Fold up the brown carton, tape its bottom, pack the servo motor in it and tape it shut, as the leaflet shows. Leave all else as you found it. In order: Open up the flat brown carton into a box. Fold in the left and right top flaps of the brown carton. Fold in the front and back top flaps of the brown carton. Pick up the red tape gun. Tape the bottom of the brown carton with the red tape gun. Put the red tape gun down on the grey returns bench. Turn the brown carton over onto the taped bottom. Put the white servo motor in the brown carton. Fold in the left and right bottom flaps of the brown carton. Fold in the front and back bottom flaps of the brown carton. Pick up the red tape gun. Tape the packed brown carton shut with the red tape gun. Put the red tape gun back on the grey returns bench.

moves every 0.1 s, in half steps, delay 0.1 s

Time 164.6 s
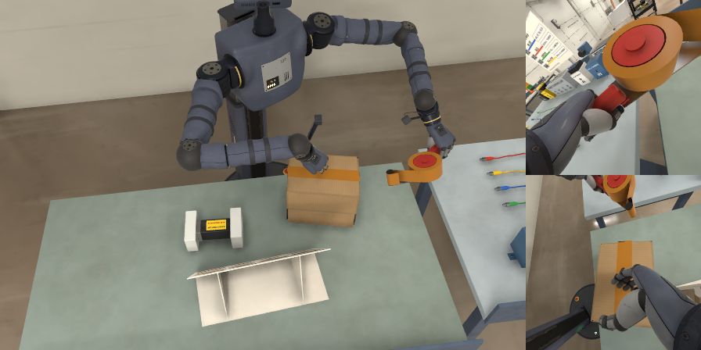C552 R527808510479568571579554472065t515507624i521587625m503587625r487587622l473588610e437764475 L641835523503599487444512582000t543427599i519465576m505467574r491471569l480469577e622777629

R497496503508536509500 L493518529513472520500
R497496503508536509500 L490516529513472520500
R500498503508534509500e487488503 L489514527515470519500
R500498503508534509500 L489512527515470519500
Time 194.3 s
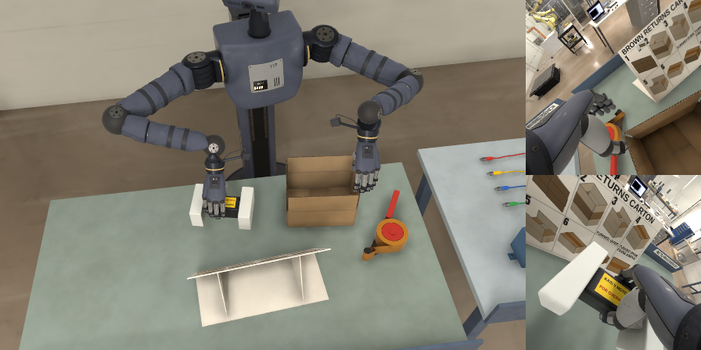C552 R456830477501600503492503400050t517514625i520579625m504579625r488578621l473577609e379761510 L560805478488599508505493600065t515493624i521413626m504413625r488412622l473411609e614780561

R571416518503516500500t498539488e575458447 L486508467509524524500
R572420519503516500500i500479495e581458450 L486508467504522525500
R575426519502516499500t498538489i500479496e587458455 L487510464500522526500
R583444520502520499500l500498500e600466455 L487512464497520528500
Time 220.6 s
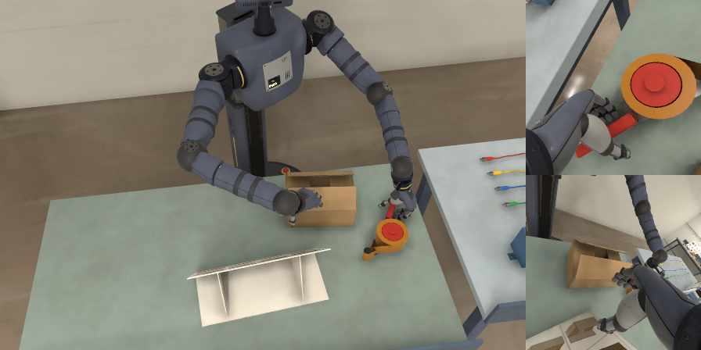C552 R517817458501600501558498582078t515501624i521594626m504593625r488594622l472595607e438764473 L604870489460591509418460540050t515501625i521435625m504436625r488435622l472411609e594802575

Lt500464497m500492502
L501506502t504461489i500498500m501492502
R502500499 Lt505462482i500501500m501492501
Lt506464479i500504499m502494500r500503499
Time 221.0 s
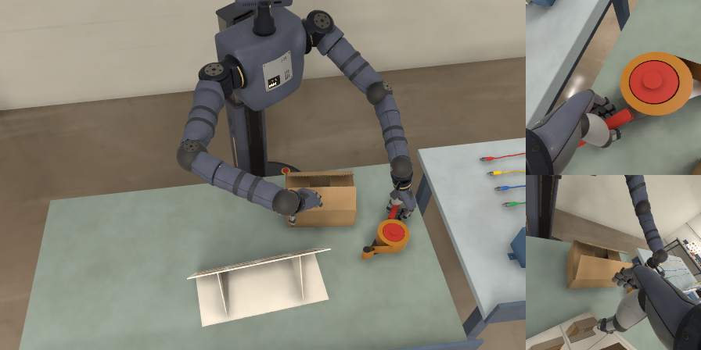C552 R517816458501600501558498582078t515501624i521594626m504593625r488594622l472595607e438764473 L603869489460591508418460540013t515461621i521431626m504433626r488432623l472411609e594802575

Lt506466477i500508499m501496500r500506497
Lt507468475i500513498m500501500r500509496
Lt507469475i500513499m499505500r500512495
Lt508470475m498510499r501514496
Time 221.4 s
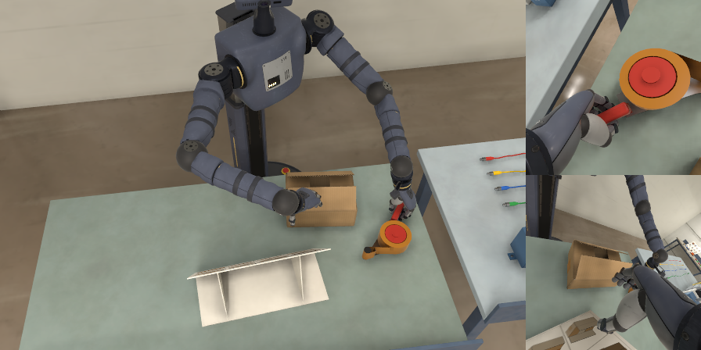C552 R517816458501600501558498582078t515501624i521594626m504593625r488594622l472595607e438764473 L603869489459591508418460540008t516454617i521429626m505432626r487433621l472411609e595802575

Lm499505499r501512498
hold
Li500506499m501507500r500508501l499502500
Li501508500m501515492r501515493l497512503
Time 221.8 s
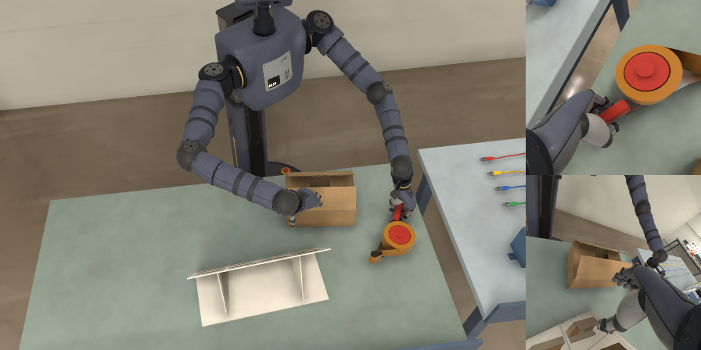C552 R517816458501600501558498582078t515501624i521594626m504593625r488594622l472595607e438764473 L603869489459591508418460540006t519454616i521429626m504436625r487436621l472411609e595802575

Li501508501m501515492l498516503
Lt503471477i501509501m501513493r502513493l499516502
Lt501470476m501509496r501509496l502516500
Lt500470476r501508497l503515499
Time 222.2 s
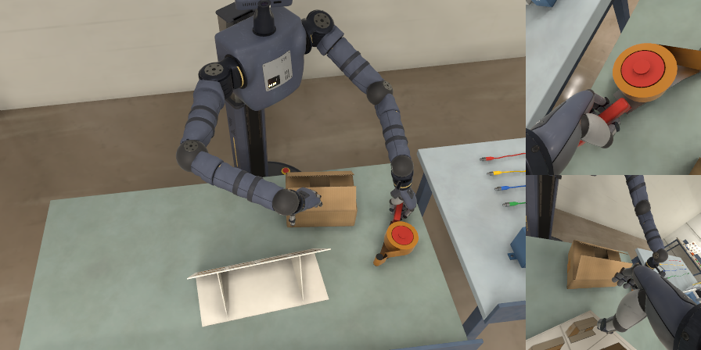C552 R517816458501600501558498582078t515501624i521594626m504593625r488594622l472595607e438764473 L603869489459591507418460540004t521454616i521430627m504442623r487442619l470431612e595802575

Lt499469476r501507497l504514498
Lt498469476m500507497l505514497
Ll505514497
Lt499468475r501505498l505514497
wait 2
Lt499507501i500501500m500501500r500501500l501500500
Lt499530505m500501500
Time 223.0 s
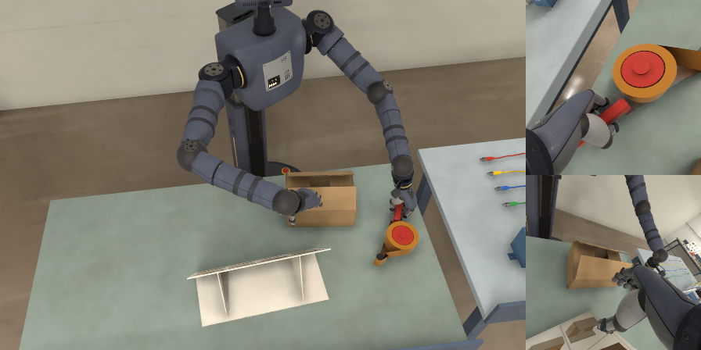C552 R517816458501600501558498582078t515501624i521594626m504593625r488594622l472595607e438764473 L604869489459591507418460541003t519455617i521431627m504443622r487443618l470435612e595802576

Lt500528505i500499500m500499500
L497510503504500499500t501522503m500499500r500499500l499500500
Lt499507501i500495501
Lt498496500
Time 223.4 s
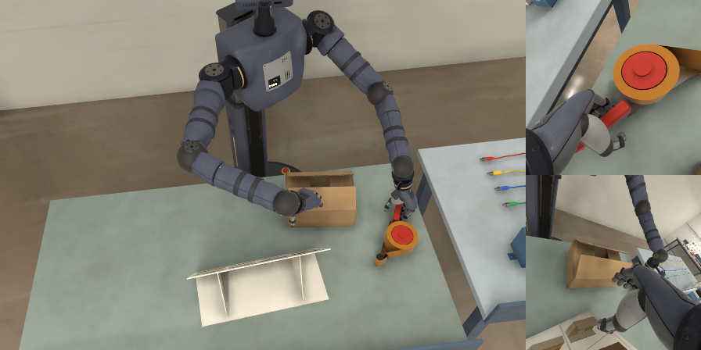C552 R517817458501600501558498582078t515501624i521594626m504593625r488594622l472595607e438764473 L604870489460591508418460540029t519483622i521434626m504443622r487444619l470436612e595802575

Lt498492500i500495501r500501500
Lt499492500
Li500495501r500501499
Li500494501r500501499
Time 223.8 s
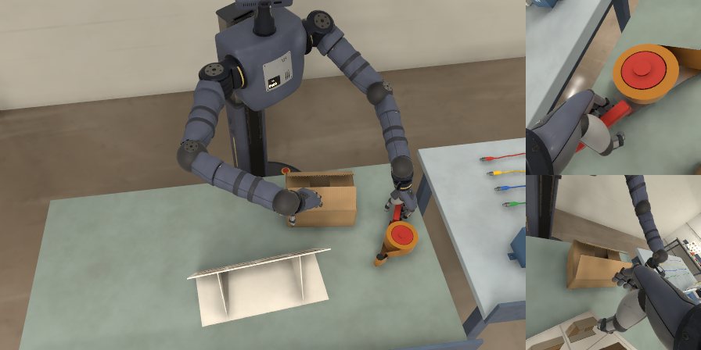C552 R517817458501600501558498582078t515501624i521594626m504593625r488594622l472595607e438764473 L604869489460591508417460540024t517477622i521434627m504443622r487443619l469436612e594802575

hold
hold
Li500511499m501514491r502514492l504508498
Li500513497l506513497
Li500511498m500514491r501510494l506513496
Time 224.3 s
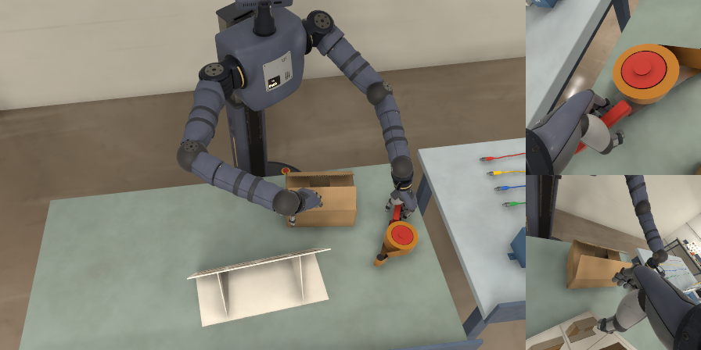C552 R517817458501600501558498582078t515501624i521594626m504593625r488594622l472595607e438764473 L604870489460591509418460540013t517476622i521442626m506454616r489454613l473443610e594802575

Li500501500m500512489l506513495
Li500502500m500512489r501506496l505512494
Li500503499m502511488l505512493
Li500505499m503509488r501504497l505511492
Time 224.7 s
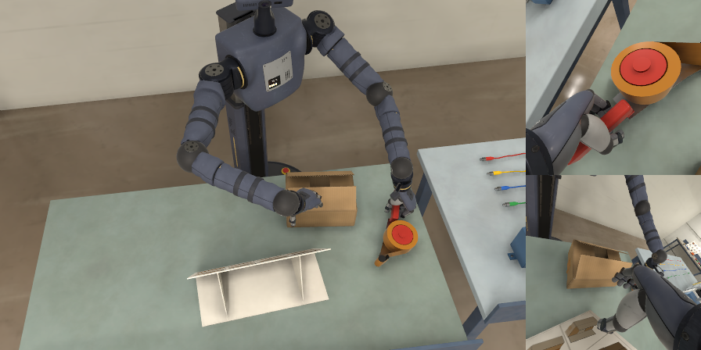C552 R517817458501600502558498582078t515501624i521594626m504593625r488594622l472595607e438764473 L604871489460591509418460540005t517476622i521446625m505465606r489459609l478457604e594802575

Li500503499m503509487l504509492
Lm501508487l504506493
Lt501499499m497507486l503504494
Lm497507487l501503495
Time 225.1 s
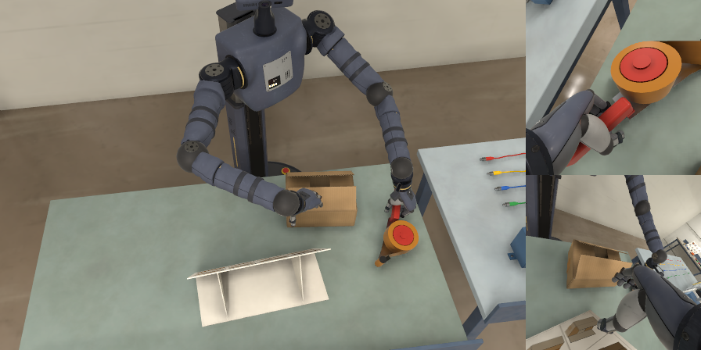C552 R517817458501600502558498582078t515501624i521594626m504593625r488594622l472595607e438764473 L604871489460591509418460540001t517477622i521450624m507472596r490462607l484469594e594802575

Lm496506486l501502495
Lt497492502i500504497m498500494r500505493l498495501
Lt493488502i500507496m500501493r501510489l501501496
Lt491488501i499508495r501510488l501503494
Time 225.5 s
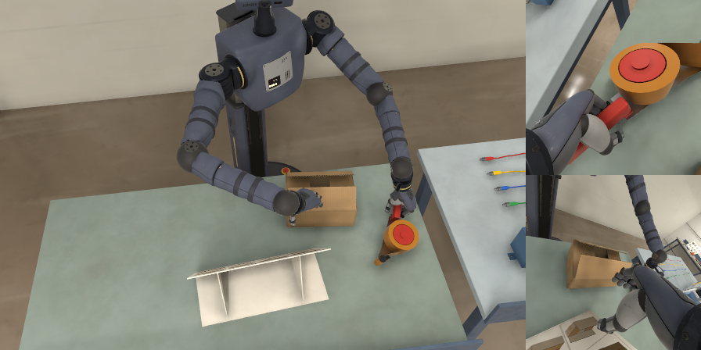C552 R517817458501600501558498582078t515501624i521594626m504593625r488594622l472595607e438764473 L604871489460591509418460540000t515474623i521452622m504472593r490465603l483468591e594802575

Lt493493500i499508495m501505492r501509488l501505493
Lt494493499i499506495m500505493r501508488l501503493
Li499504496r501506489l501504492
Li499503496r501504490l503505491
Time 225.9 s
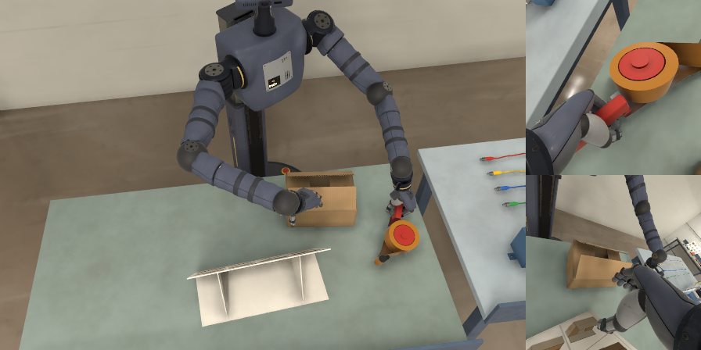C552 R517817458501600501558498582078t515501624i521594626m504593625r488594622l472595607e438764473 L604870489460591508418460540000t512471625i520461616m504471593r491474593l483471585e594802575

Lt496492498i499503496l504505489
hold
Lt501493499r500501493
Li500502498r500501493
Lr500501493
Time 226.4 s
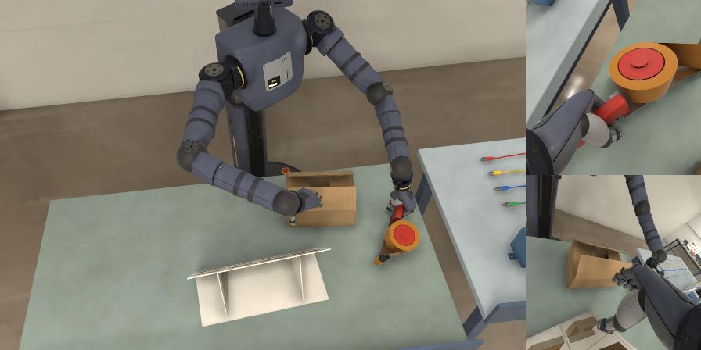C552 R517817458501600501558498582078t515501624i521594626m504593625r488594622l472595607e438764473 L604871489460591508418460540000t513471625i520463612m504472591r492476584l482473581e595802575

Lt499493498r499500494l505503492
L500498503t498493498r499500494
L499496508513496500500t497493498r499501493l506502492
L498494517522492498500t500493499r500499494
L495494519526490497500t500492499r499500493l506501492
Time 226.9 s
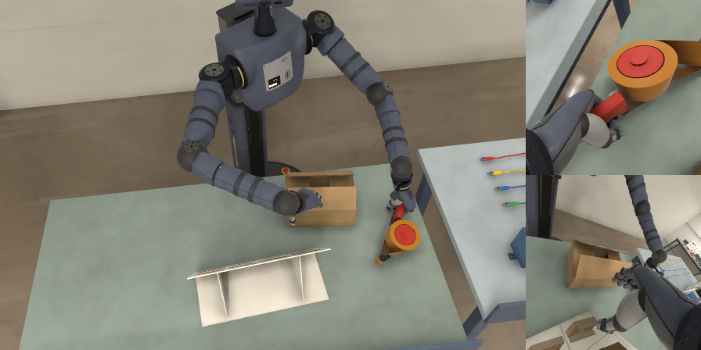C552 R517817458501600501558498582078t515501624i521594626m504593625r488594622l472595607e438764473 L604870491460591511417459538000t513471625i520463612m504473590r492475580l482475579e594802574

L495494522527490496500r499500493l506502492
L495494519526490497500t499491499r498501492l506502491
L497496518525492496500t498491499r497501492
L497496513516494497500r497500493
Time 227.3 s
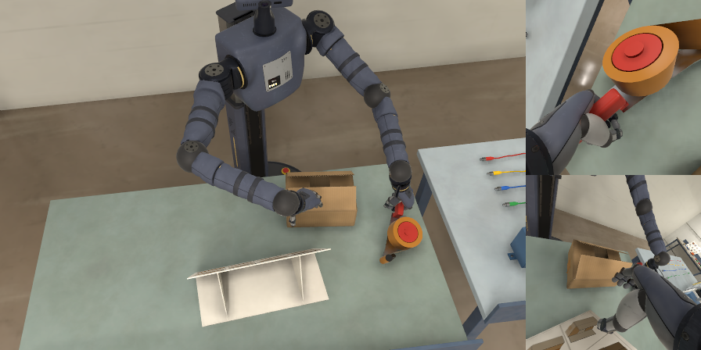C552 R517817458501600501558498582078t515501624i521594626m504593625r488594622l472595607e438764473 L602869495460588525414455524000t513471625i520463612m504473590r492475576l484475577e590799569

hold
hold
hold
Lt516519499r500498496
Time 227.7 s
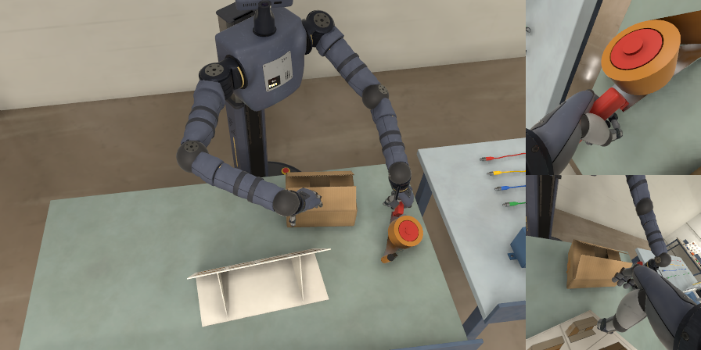C552 R517817458501600501558498582078t515501624i521594626m504593625r488594622l472595607e438764473 L602868497461588528413455520000t513471626i520463612m504473590r492475575l483476576e589798567

Lt515527499
L500502503t513537496
Lt511524496r499498496
L498498501504500499500t508516496
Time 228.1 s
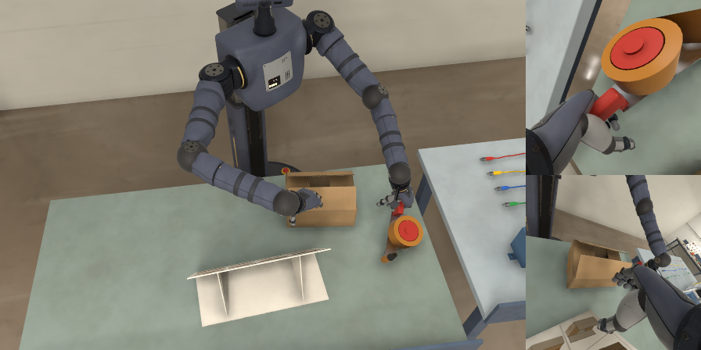C552 R517817458501600502558498582078t515501624i521594626m504593625r488594622l472595607e438764473 L602869497461587529413455519017t529502624i519465610m504475587r493475575l484475577e589798567

Lt505508498
Lt506504499
L500500500503502500500t508501499
Lt512499498
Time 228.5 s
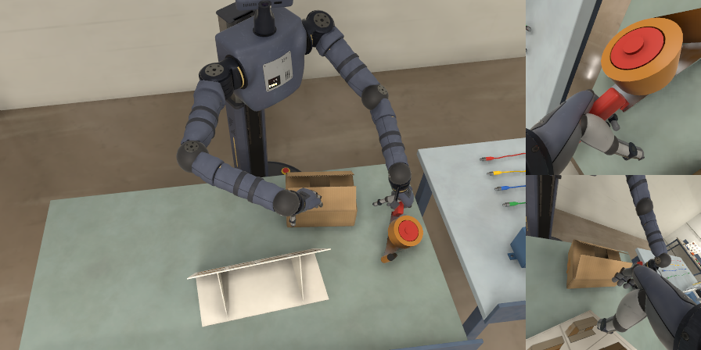C552 R517817458501600501558498582078t515501624i521594626m504593625r488594622l472595607e438764473 L602869497461587530413455519028t540513621i519465610m504475587r493475575l484475577e588798566

L498500501
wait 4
L498502501
hold
L498502501
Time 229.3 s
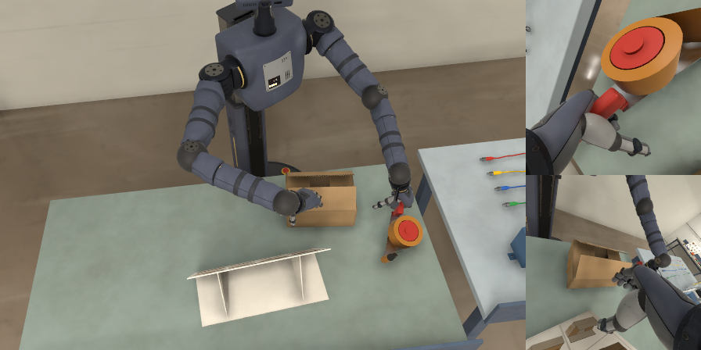C552 R517817458501600501558498582078t515501624i521594626m504593625r488594622l472595607e438764473 L602869497461587529413455519027t548512619i519465610m504475587r493475575l484475577e588798566

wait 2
Lt512499495i500500497m502495499r499497497l500496501
Li500502496m501498496r499498496l500497499
Lt512499495i500502495m501498495r499499495
L498498501t512498495i500503495m500499494
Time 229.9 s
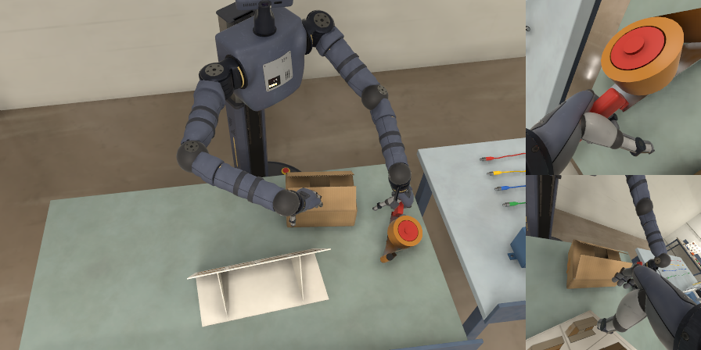C552 R517817458501600502558498582078t515501624i521594626m504593625r488594622l472595607e438764473 L602869497461587530413454519027t559511615i519466607m505472584r492473576l483472578e588798566

Lt510499496i500502495m500498495r499499495l501499498
Lt510499496i500502495m500498496l500499498
Lt509499495i499501495m500498495
Lt509498495i499501495m500498495r499499496l500499498
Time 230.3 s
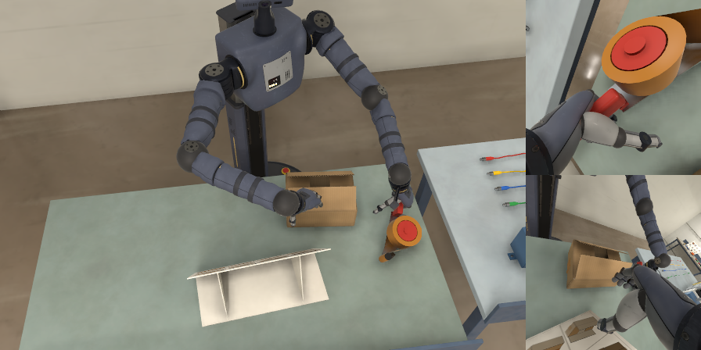C552 R517817458501600501558498582078t515501624i521594626m504593625r488594622l472595607e438764473 L602869497461587530413454518025t570510611i519469601m505471578r491473575l482472578e588798566

hold
Li500501495m500498495l500499498
Li500501495l500499498
Li500501495r499499496l500499498
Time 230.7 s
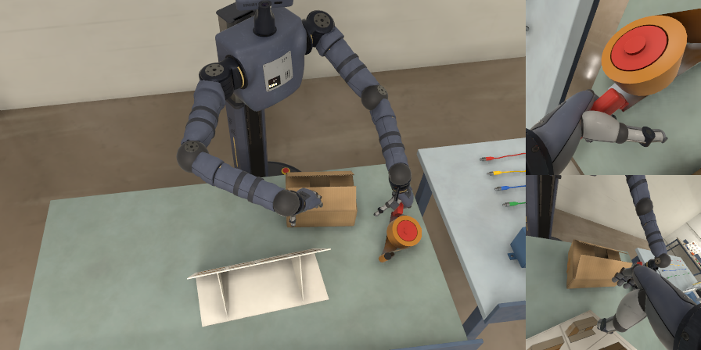C552 R517817458501600502558498582078t515501624i521594626m504593625r488594622l472595607e438764473 L602869497460587530413454518023t579508606i518470595m505469577r491472576l481471579e588798566

Li500500495l500499498
Li500500495r499499495l499498498
Li500499496
L501498502
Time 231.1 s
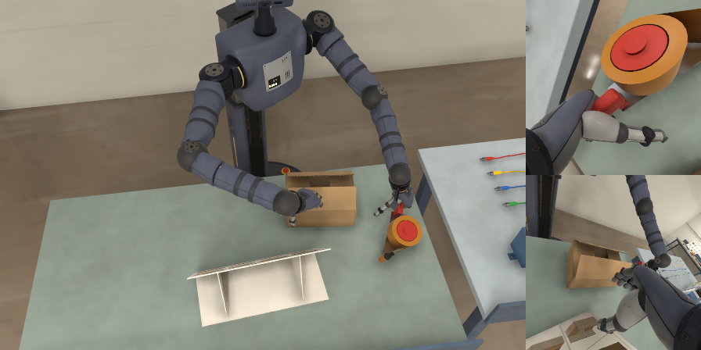C552 R517817458501600502558498582078t515501624i521594626m504593625r488594622l472595607e438764473 L602869497460587530413454519023t579508606i518471588m505469576r490471575l480469579e588798566

hold
L500498500
hold
hold
Li501499495l504503490
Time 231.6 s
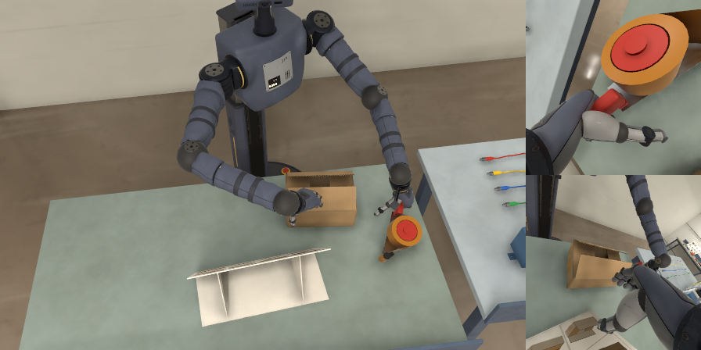C552 R517817458501600501558498582078t515501624i521594626m504593625r488594622l472595607e438764473 L602869497460587530413454519023t579508606i518470586m505468576r490471575l479468579e588798566

Lr499499495
Li500499495
Li500499495
Li500499495l502502492
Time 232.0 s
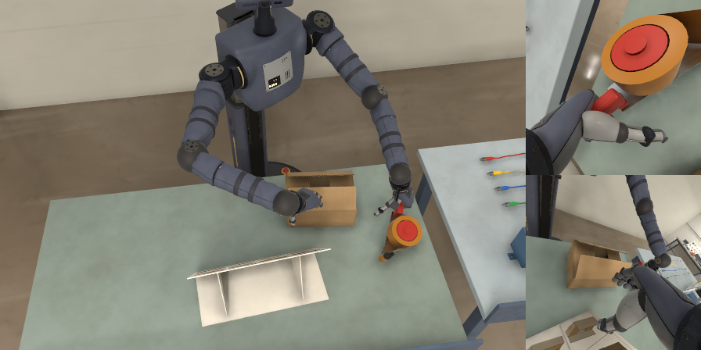C552 R517817458501600502558498582078t515501624i521594626m504593625r488594622l472595607e438764473 L602869497460587530413454519024t579508606i519469579m505469576r490471575l481470577e588798566

Li500498496r499498496
Li500498496
hold
Li501498496
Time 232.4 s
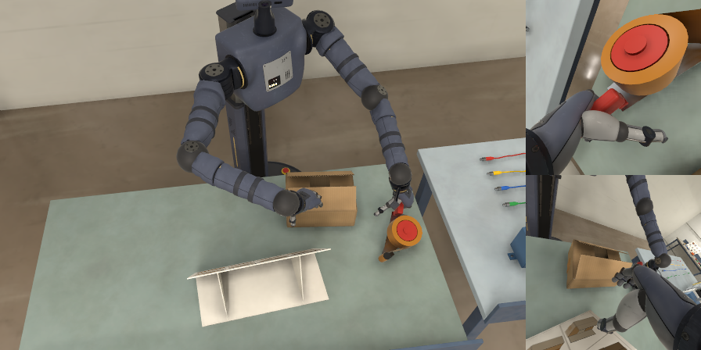C552 R517817458501600501558498582078t515501624i521594626m504593625r488594622l472595607e438764473 L602869497460587530413454519025t579508606i519467576m505469576r490470575l480470577e588798566

hold
hold
Lt490493507
Lt488481510
Lt487467511
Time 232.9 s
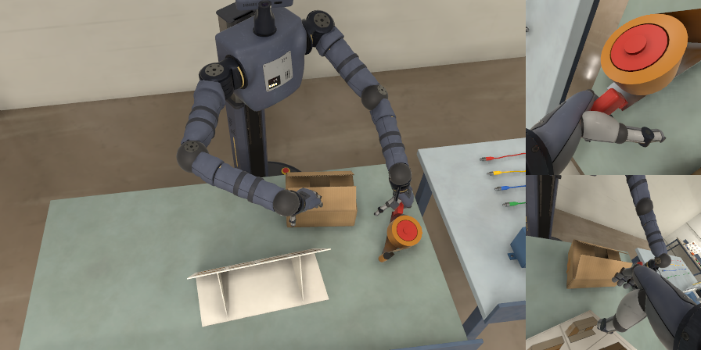C552 R517817458501600501558498582078t515501624i521594626m504593625r488594622l472595607e438764473 L602869497460587530413454519022t574504610i520467576m505468575r490470575l480470577e588798566

Lt491464506i500499497
Lt492460497
Lt490459490r499498495
Lt487461486
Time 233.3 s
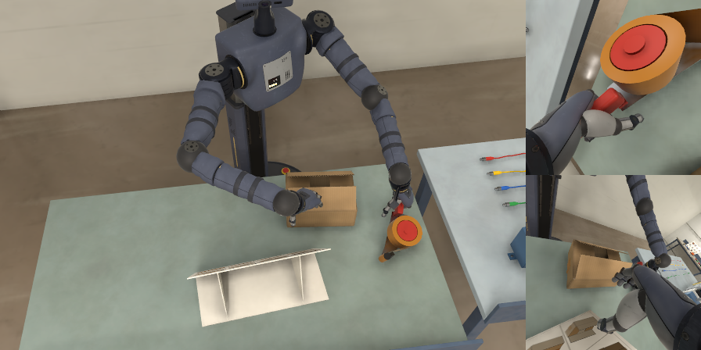C552 R517817458501600501558498582078t515501624i521594626m504593625r488594622l472595607e438764473 L602869497461587531414454520000t563464617i520467576m505468575r490470575l480470577e588798566

Lt485464481
Lt484469477m500499496
Lt484472475
Lt484476473m500498496
